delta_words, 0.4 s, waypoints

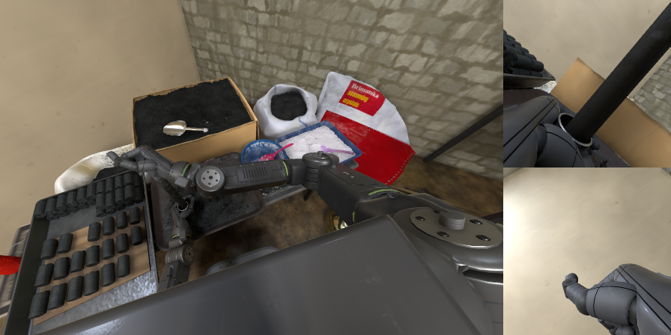R -293 304 198, -91 -2 -41, -37 -39 84, 0, tips 51 56 84, 17 35 53, 4 32 57, -7 26 54, -16 22 65. L -236 608 258, 44 11 89, 89 6 -45, 0, tips 14 -32 102, 18 -44 103, 3 -42 103, -10 -42 102, -23 -50 92. Base. Camera 682, 0 83 55, 100 0 0

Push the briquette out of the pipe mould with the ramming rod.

R left 1 down 10 tipnear 1 tipleft 2t500500500i501500500m502501495r500501499l499500498 L right 0 tipaway 0t501485495i499508497m500500500r500500500l500502500 B500500500
